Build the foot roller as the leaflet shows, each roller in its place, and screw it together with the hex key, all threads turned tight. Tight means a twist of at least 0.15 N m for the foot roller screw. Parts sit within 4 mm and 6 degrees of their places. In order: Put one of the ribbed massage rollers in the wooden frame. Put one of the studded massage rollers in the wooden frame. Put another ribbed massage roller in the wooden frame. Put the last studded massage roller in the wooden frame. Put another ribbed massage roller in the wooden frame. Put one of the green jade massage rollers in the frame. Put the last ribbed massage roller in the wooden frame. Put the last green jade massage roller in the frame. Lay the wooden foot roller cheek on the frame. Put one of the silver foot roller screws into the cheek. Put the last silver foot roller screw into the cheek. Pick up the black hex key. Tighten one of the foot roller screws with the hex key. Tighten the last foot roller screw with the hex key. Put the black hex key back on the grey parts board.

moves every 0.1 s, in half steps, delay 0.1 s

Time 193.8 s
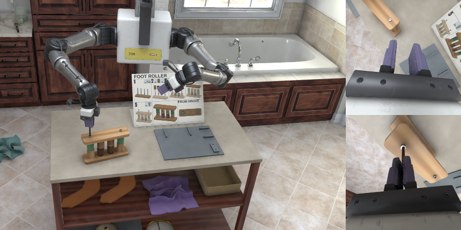C533 R426772628500600501514499599006e376706690 L507730651429568518541519589026e585731703

R500486500500492500500
R500488500500452500500
R500496500500408500500e500500500
R500500500500384500500
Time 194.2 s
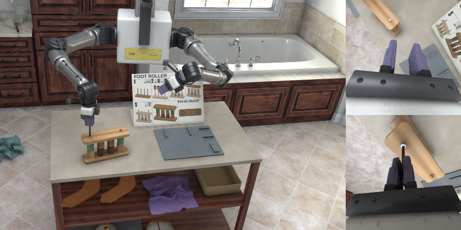C533 R425770628500600501492499600006e375706690 L507730651429568518541519589026e585731703

R502498499500378500500
R500500500502378499500e500502500
R500502500502378499500
R500500500500378500500
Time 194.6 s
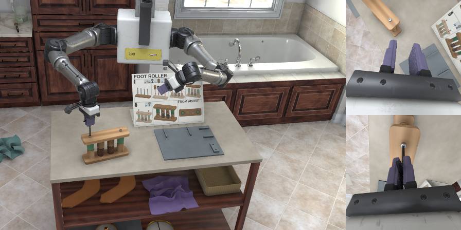C533 R426770628500600501418499558006e375707690 L507730651429568518541519589026e585731703

R500500500500378500500
R501498502500376500500e498502501
R498500501500376500500
R500500500500378500500
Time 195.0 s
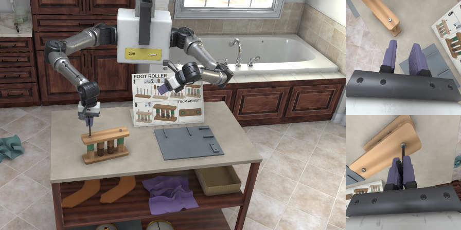C533 R426770629499600500404499473006e375708690 L507730651429568518541519589026e585730703

R498502501500378500500e496506502
R500500500500378500500
R499498498500378500500e500498500
R500500500500378500500
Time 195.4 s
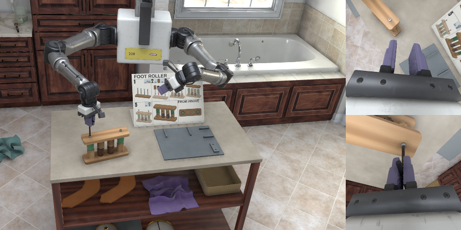C533 R426770629499600500459499409006e374710690 L507730651429568518541519589026e585731703

R500498500500378500500
R498500501500378500500e496504502
R499500498500378500500
R500500500500378500500
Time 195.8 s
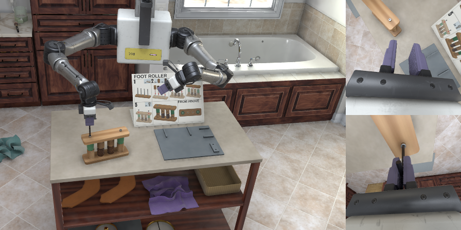C533 R425770629500600499544499410006e374710691 L507730651429568518541519589026e585731703

R500500500500376500500e500500500
R500500500500376500500
R500500500500378500500
R500500500501378502500e500506500
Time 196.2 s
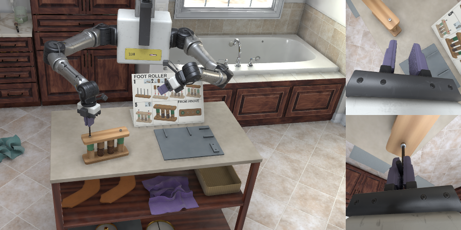C533 R425770628500600499597500477006e373711691 L507730651429568518541519589026e585731703

R500500500500384500500
R502500499502426499500
hold
R500498500500496500500
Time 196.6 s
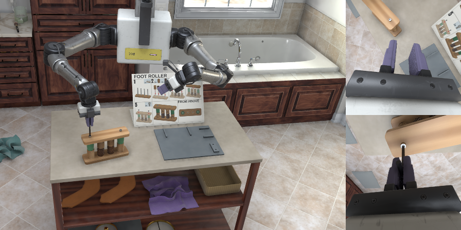C533 R425770628500600501591500541006e374712691 L507730651429568518541519589026e585731703

hold
R500500500
R500506500
R500510500
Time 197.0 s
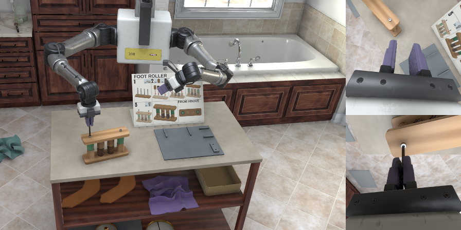C533 R425770628500600500591500542006e374712691 L507730651429568518541519589026e585731703

R500510500500498500500
R500506500
R500504500
hold
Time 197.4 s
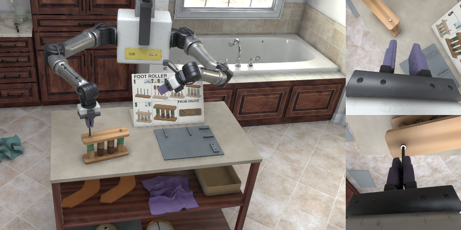C533 R425772628500600500591500542006e374713691 L507730651429568518541519589026e585731703

hold
R500500500500550500500e502492499
R500500500500598500500
R500498500500622500500
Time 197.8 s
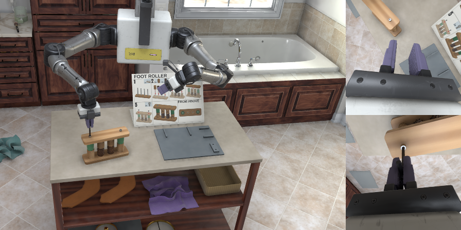C533 R425772628500600500598500521006e374712690 L507730651429568518541519589026e585731703

R500498500500622500500e502492499
R500498500500622500500
R500498500501622502500
R500498500499624503500e502498499
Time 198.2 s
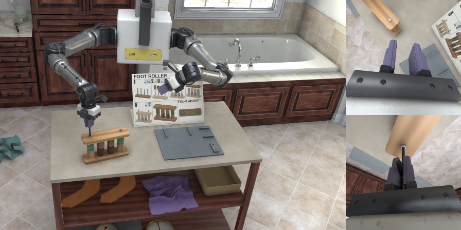C533 R425772628500600500578500438006e374712690 L507730651429568518541519589026e585731703

R500500500500622500500e502492499
R500500500500622500500
R500500500500622500500
R500498500498622501500e502492499
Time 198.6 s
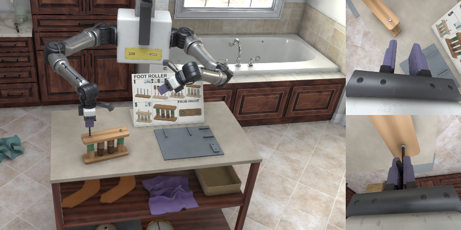C533 R426772629499600500502500400006e374711690 L507730651429568518541519589026e585731703

R500498500498624501500
R500500500500622500500
R499500498500622500500e504496498
R499500498500622500500
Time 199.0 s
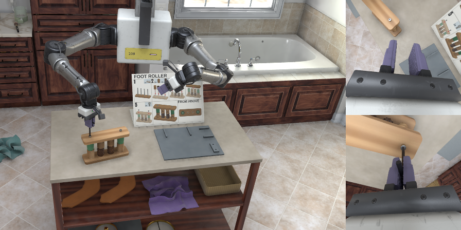C533 R426772629499600500424499434006e375710690 L507730651429568518541519589026e585731703

R500500500500624500500
R500500500498624501500e502494499
R500500500498622501500
R500500500500622500500
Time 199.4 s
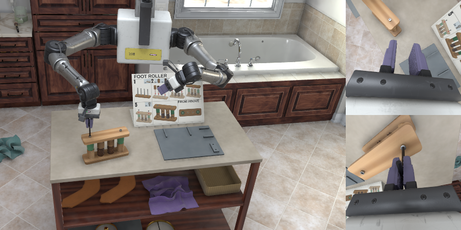C533 R426772628499600501402499518006e375709690 L507730651429568518541519589026e585731703

R499500498500622500500e504492498
R499500498500622500500
R500500500498622501500
R500500500498622501500e500494500
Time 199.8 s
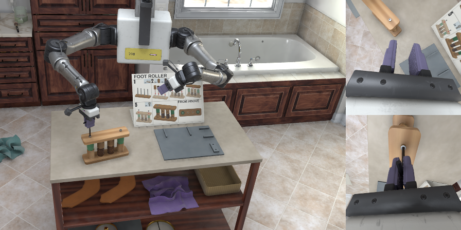C533 R426772628500600501450499587006e375708690 L507730651429568518541519589026e585731703

R500500500498614501500
R500500500500574500500
R500498500500530500500
hold
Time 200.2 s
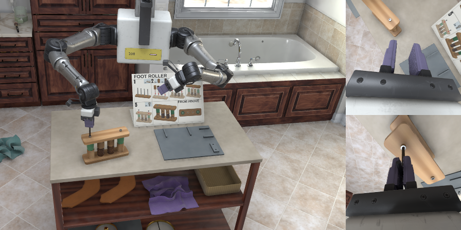C533 R425772628500600501514499599006e375707690 L507730651429568518541519589026e585731703

hold
hold
hold
R500492500
R500486500500492500500
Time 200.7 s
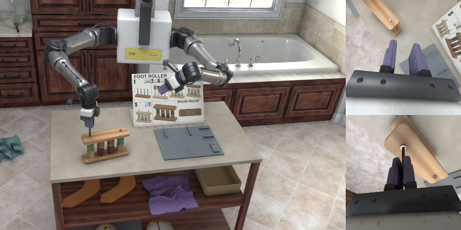C533 R426772628500600501514499599006e375707690 L507730651429568518541519589026e585731703

R500486500500452500500
R500496500500408500500e502496499
R500502500500384500500
R500500500500378500500
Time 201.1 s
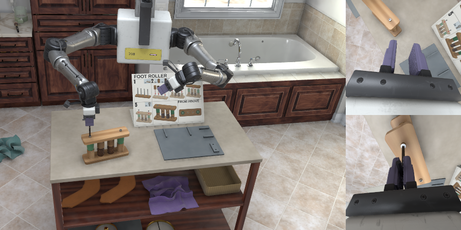C533 R426770628500600500460500592006e375707690 L507730651429568518541519589026e585731703

R500500500503378501500
R500500500501378502500e500504500
R500500500500378500500
R500500500500378500500e498502501
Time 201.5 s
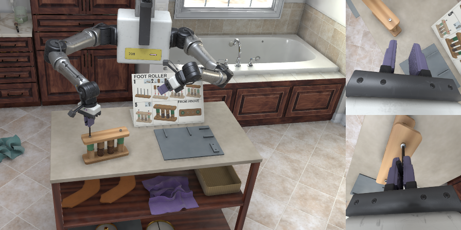C533 R426770628499600500404499528006e375708690 L507730651429568518541519589026e585730703

R500502500502378499500
R500500500502378499500e500502500
R500500500500378500500
R500498500500378500500
